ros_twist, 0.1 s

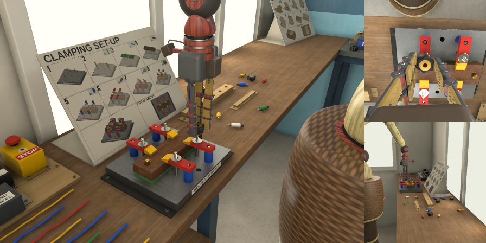R 384 158 120, 0 0 -100, -18 98 0, 31. Base. Camera 7 630 460, 59 -65 -49, -75 -67 -1

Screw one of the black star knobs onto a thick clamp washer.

twist: {linear: {x: -0.002, y: -0.003, z: -0.021}, angular: {x: 0.00, y: 0.00, z: 0.00}}
gripper: {position: 0.022}
cmd_vel: {linear: {x: 0.000, y: 0.000}, angular: {z: 0.00}}
